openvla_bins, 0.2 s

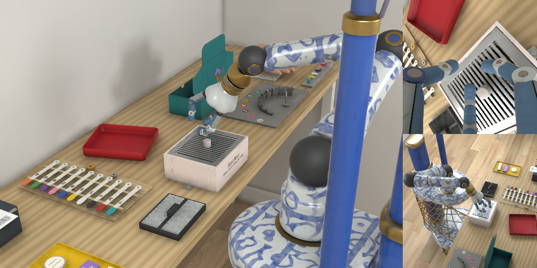R -3 -30 1510, -52 60 62, 80 60 9, 37, tips 0 -26 147, 23 13 146, -23 13 146. Base. Camera 815, -2 -88 -47

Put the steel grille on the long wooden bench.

132 128 120 107 166 133 67 128 128 128 128 128 128 128 128 128 128 128 128
